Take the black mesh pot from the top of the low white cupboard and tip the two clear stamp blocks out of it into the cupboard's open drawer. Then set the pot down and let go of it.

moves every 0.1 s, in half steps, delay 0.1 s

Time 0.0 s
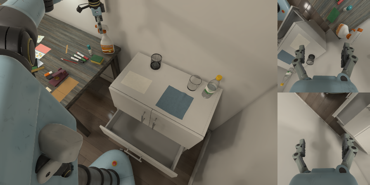C560 R575663223501600500477500597104e501633206 L439659464501600500476500597104e409576394

hold
L510500498502498498500
L524502495504496496500
L544504492506492494500
L564508489506488490500
L583510486509484486500
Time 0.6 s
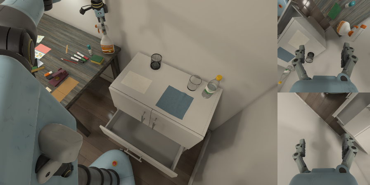C560 R575663223501600500477500597104e501633206 L446659463504600503472498596104e408575395

L597512484511480483500
L605512477513478481500
L609510475515478479500
L607508473517478477500
L607508469517478477500
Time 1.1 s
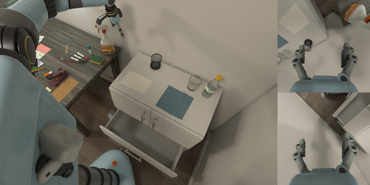C560 R575663223501600500477500597104e501633206 L472662457517597516454493588104e409582393

L605508465517478475500
L605506465517478473500
L599504464517478473500
L596502462517478473500
L592500460517478473500
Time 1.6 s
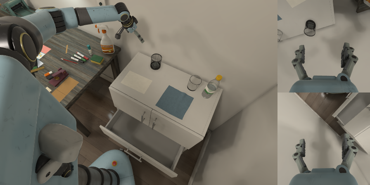C560 R575663223501600500477500597104e501633206 L499664449532588536435493576104e412597389

L588498460519478473500
L577498465517480477500
L563498469513484481500
L547498476511488483500
L533500483509492488500
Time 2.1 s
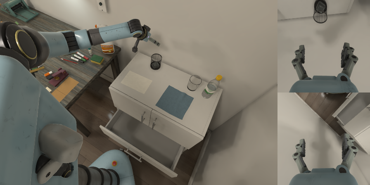C560 R575663223501600500477500597104e501633206 L519663439541574553422498562104e422616378

L520498489
L508498496502498498500
hold
hold
hold
hold
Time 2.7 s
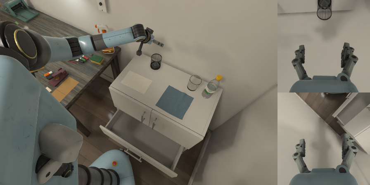C560 R575663223501600500477500597104e501633206 L523663438542570557420500560104e425621374

hold
hold
L498498498
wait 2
L498500500
R500502498 L498504500
R498512498e500512500 L500512500e500512500
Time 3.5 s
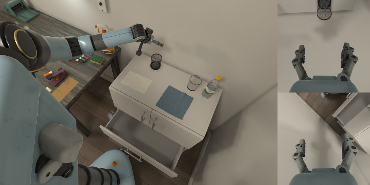C560 R575663223501600500477500597104e501633206 L523663438542570557420500560104e424620374

R498524500e500528500 L500524500e500526502
R498536500e500540500 L500536500e498538502
R500546500e500544500 L500546500e500544500
R500556500e498546498 L500554500e502548496
R500550500e498544500 L500550498e500546498
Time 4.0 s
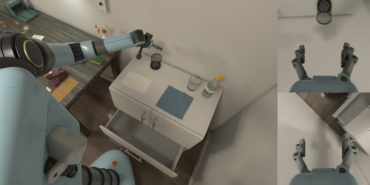C560 R575672223501600500477500597104e501640205 L523673438542570557420500560104e425628374

R500542500e500544500 L498542498e498542500
R500540500e500544500 L498540500e498542502
R498546500e498546500 L498546500e500544500
R498542498e500544500 L500542500e500542500
R500540498e500542500 L500540500e500542500
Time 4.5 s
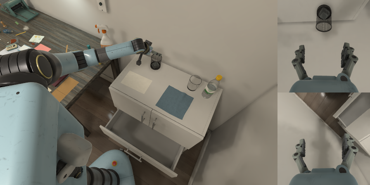C560 R574685223501600500477500597104e501652205 L523685438542570557420500560104e425640374

R500540500e502542500 L500540500e500540502
R500542500e500542500 L500542498e498542502
R500542500e500544500 L500542498e498542502
R500544500e500544500 L498542500e498542502
R500542500e500544500 L498542500e498542502
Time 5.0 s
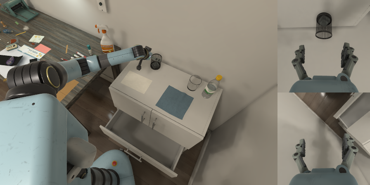C560 R575696223501600500477500597104e501663205 L523696438542570557420500560104e425651374

R500542500e500544500 L500540500e500542502
R500536500e502544500 L500536500e498540504
R500526498e504538500 L500524500e496532506
L500510500
R500502500
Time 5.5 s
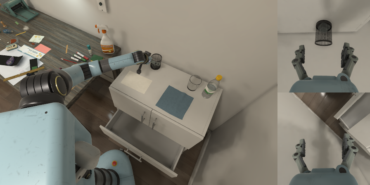C560 R575705223501600500477500597104e501675206 L523705438542570557420500560104e424661375

hold
hold
hold
L506516510
L517532523
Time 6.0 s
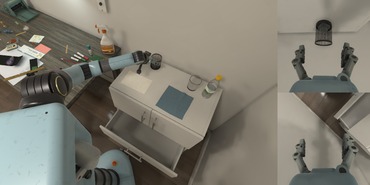C560 R575705223501600500477500597104e502675206 L523705438542570557420500560104e424662375

L530550541
R500500500 L536560548500500498500
L534556543
L525542533500500500500
L517528521
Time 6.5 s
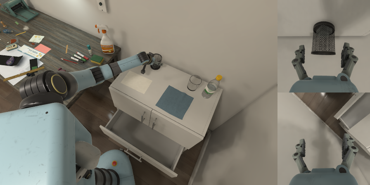C560 R575705223501600500477500597104e502675206 L531719448543570557420501560104e440665370

L511518514
L504508506
hold
hold
L500500500500500500463
L500500500
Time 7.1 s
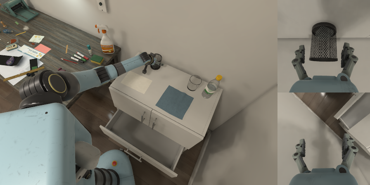C560 R575705223501600500477500597104e501675206 L533722451543570557420500560104e448664369

hold
hold
hold
hold
hold
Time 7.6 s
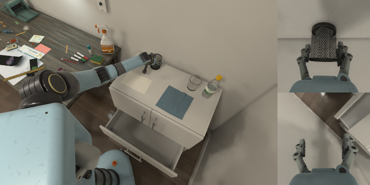C560 R575705223501600500477500597104e502675206 L533722451543570557420500560079e448664369

hold
L498486500
L496474496
L493458484
L491448466500502498500
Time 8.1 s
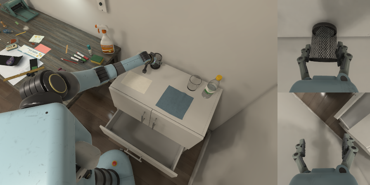C560 R575705223501600500477500597104e502675206 L532720451543571557420500560078e446664370

L487448434500504498500
L482456407498508498500
L481470391496508498500
L481478387496510498500
L481486385496510498500
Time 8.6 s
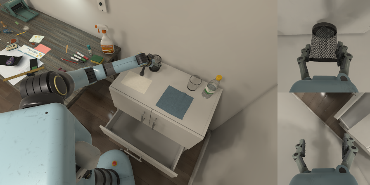C560 R575705223501600500477500597104e502675206 L528709432545571554422501563078e428666371

L481490385496510498500
L481494385494510498500
L479496383494510498500
L479498383492510496500
L479500383492510496500
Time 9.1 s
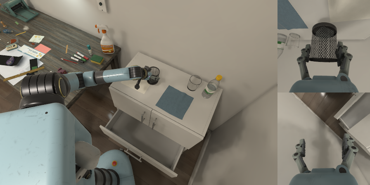C560 R575705223501600500477500597104e502675206 L523706402551572548428505569078e415670365

L477504385492510496500
L477506385492508496500
L477510385490508496500
L479514385488510497500
L479522385486510497500
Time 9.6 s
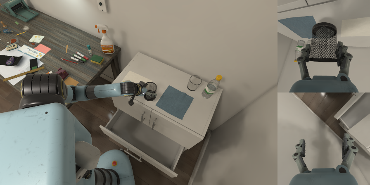C560 R575705223501600500477500597104e502675206 L517708372556573538434512574078e406679348

L481530387486510497500
L485542391484508497500
L489552396480506497500
L498566404476506497500
L506578414472504495500
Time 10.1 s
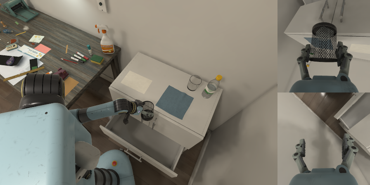C560 R575705223501600500477500597104e502675206 L513717343561576524440524576078e400685315

L515584421468502493500
L521584427464498494500
L527580439462496496500
L534574450460492496500
L540568462462488494500
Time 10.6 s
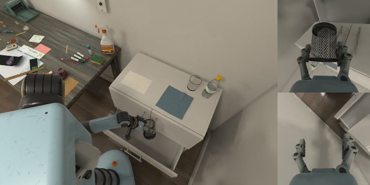C560 R575705223501600500477500597104e502675206 L517739323564576502442548566078e403686302

L545562474464482496500
L548552488466478497500
L548544502470476497500
L540532508476476497500
L530520511482478499500
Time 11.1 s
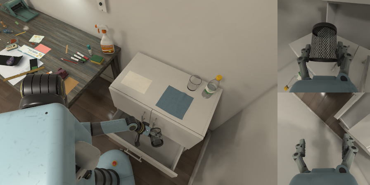C560 R575705223501600500477500597104e501675206 L529755317568572489436567537078e416689305

L520510509486482501500
L514506507490488500500
hold
hold
hold
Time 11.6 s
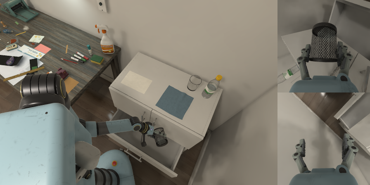C560 R575705223501600500477500597104e501675206 L535758319570571490432570520078e421689307

hold
R500504500e500506500 L500504500e498506500
R500512500e500514500 L500512500e498514500
R500522500e500524500 L498520500e498524500
R500530500e500532500 L498528500e498530500
R500538500e498540500 L498538500e500538500
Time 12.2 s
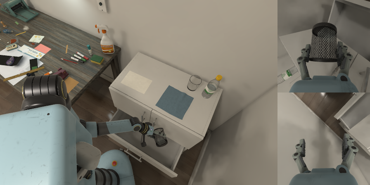C560 R575708223501600500477500597104e502678206 L535761319570571490432570521078e421692307

R500546500e498546500 L500546500e502542500
R498556500e496548498 L500552500e504544502
R498556500e496548498 L500548500e502542502
R498550500e498546500 L500542500e500542500
R496546498500500502500e500546500 L498540500e498542500
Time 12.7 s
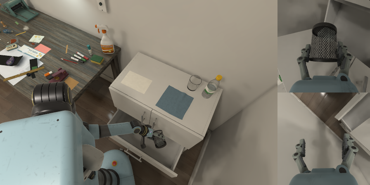C560 R575721223501600500477500597104e501689205 L534773319570571490432570521078e422703307

R496548498e500546500 L498540500e498542500
R498550498e500546500 L498542500e500542500
R498550500500500502500e500546500 L500540500e500542500
R496552500e500546500 L500540500e500542500
R496550498498500502500e500546502 L500538500e500542500
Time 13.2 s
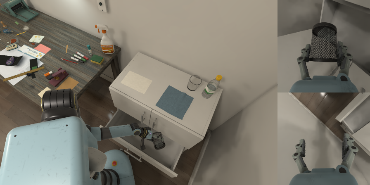C560 R574734223499600500477500597104e501701205 L534785319570571490432570521078e422714307

R496552498498500502500e498546500 L498542498e500542500
R496550500e500546500 L498542498e500542500
R496550500500500502500e500546500 L500540500e500542500
R496552498500500502500e500546500 L500540500e500542500
R496552498500500504500e500546500 L498540500e500542500
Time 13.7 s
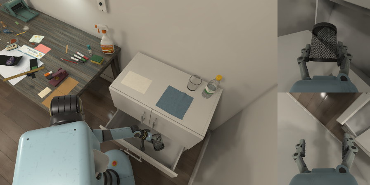C560 R573748223497600499477500597104e501714205 L534796319570571490432570521078e422725307

R494554498e500546500 L498540500e500542500
R494552498498500502500e500546500 L498538500e500542500
R494552498498500502500e498546502 L500540500e500542500
R496554500500500504500e500546500 L500540500e500542500
R496554498500500504500e500546500 L500538500e500542500
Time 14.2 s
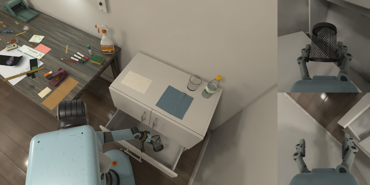C560 R572762222494600498477500597104e500726205 L534807319570571490432570521078e422736307

R494556498e498548500 L498540500e500542500
R492554498498500502500e498548500 L498540500e500542500
R492556498498500504500e498548500 L500540500e500542500
R494554498e500548500 L500538500e500542500
R494556498500500504500e500548500 L500538500e500542500
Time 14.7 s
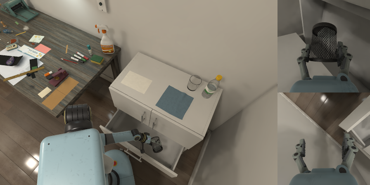C560 R571777222491600497477500597104e500738205 L534818319570571490432570521078e422747307

R492550498500500504500e500548500 L500534500e498542498
R494540498e502546500 L502526500e498540498
R496528498498500502500e502532502 L502516500e498528498
R498516500e502516502 L502506500e500514500
hold
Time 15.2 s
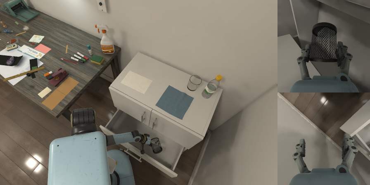C560 R569789221488599497477500597104e500750205 L534826319570571490432570521078e421757307

hold
hold
L504498504494494498500
L510498506488488499500
L510506508480482499500
L508514508474476499500
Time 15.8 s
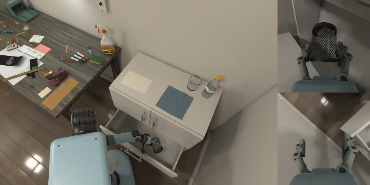C560 R569790222488599497477501597104e500751205 L536826319571570490432571515078e422758307

L502516508470474499500
L498516508470474499500
L494516508470474499500
L494516508470476497500
L490518506470476497500
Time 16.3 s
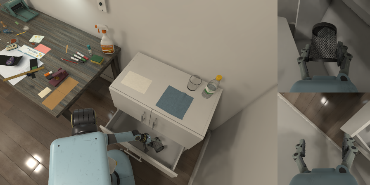C560 R569790222488599497477501597104e500751205 L537830321574567489433571480078e424758310

L488518507468476497500
L486516509468478497500
L484514511468480497500
L484512509466484497500
L484510509464486498500
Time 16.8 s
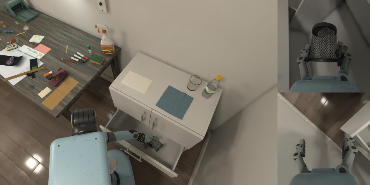C560 R569790222488599497477501597104e500751205 L534835324578561486442562447078e423758314

L484508509464490496500
L484508507462492494500
L484504509462496492500
L482502507462500490500
L480500509463502488500
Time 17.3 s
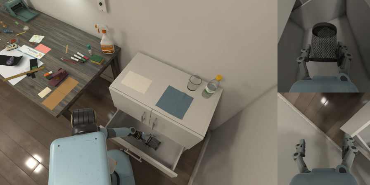C560 R569790222488599497477501597104e500751205 L530837326582551473450542425078e423758322

L482498507465504485500
L482498507467506485500
L482498505471506485500
L480498503475506487500
L482498499479504489500
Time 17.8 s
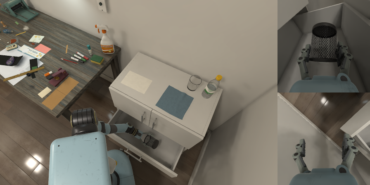C560 R569790222488599497477501597104e500751205 L525837328586529457450524416078e431758329

L486498497484504491500
L490496496488502493500
L494496498
hold
hold
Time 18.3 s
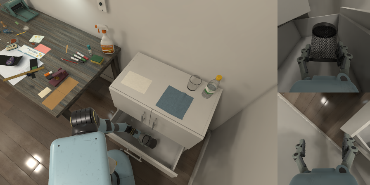C560 R569790222488599497477501597104e500751205 L521837328586517453450516415078e440757332

hold
hold
hold
hold
R500492500 L500494500e504494502
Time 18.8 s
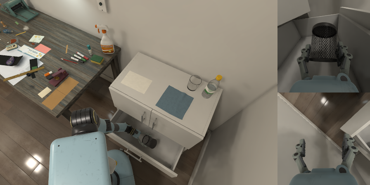C560 R569790222488599497477501597104e500751205 L521837328586517452450516415078e440757332

R500478500e500480498 L502480500e506480502
R502460500e500462498 L504460500e506464502
R500450500e500450498 L502448500e496454500
R500444500e500448498 L500442500e486454499
R498446500e498450498 L498444500e482456497
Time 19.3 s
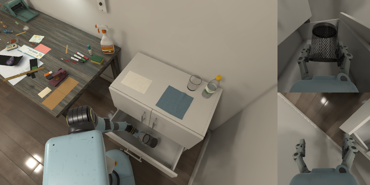C560 R569781222488599497477501597104e500743205 L522828328586517452450516415078e440751332

R498454500e498452498 L498452500e496454500
R498468498e496454498 L496464498e526452505
R498484500e496466498 L496482498e544460506
Le532482505
R498502500
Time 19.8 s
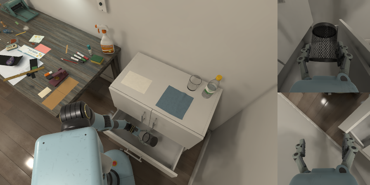C560 R569772222488599497477501597104e500731205 L521819328586517453450516415078e443738332

L500500500
hold
hold
L506498494502502500500
L513496487504502500500
L523490477510502500500
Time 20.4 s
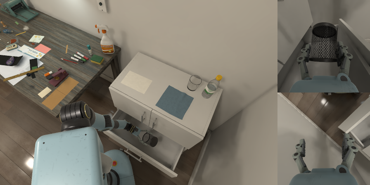C560 R569773222488599497477501597104e500731205 L522819327586517452449517415078e443738332

L533482471516502499500
L544468460524502499500
L554458450532502499500
L556452444536502498500
L550452446538504498500
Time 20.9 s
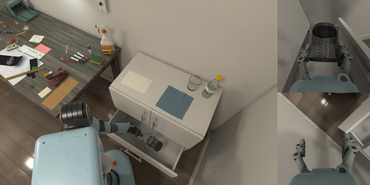C560 R569773222488599497477501597104e500731205 L531814318585526454447531421078e432741324

L538454454538508496500
L528454465536510496500
L521454473534514499500
L515452479534516497500
L507454486534518497500
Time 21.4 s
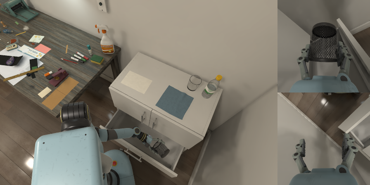C560 R569773222488599497477501597104e500731205 L541802306582540459443556440078e426741313

L504452490534518499500
L502448496534520499500
L498448500532520499500
L496446504532520499500
L494444504532520499500
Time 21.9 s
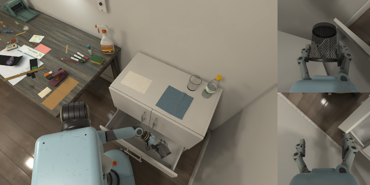C560 R569773221488599497477501597104e500731205 L542789304575552460436571471078e423741309

L492442506532522497500
L490440506532522497500
R500498500 L490438508530524497500
L488436509530524497500
L488436511532524495500
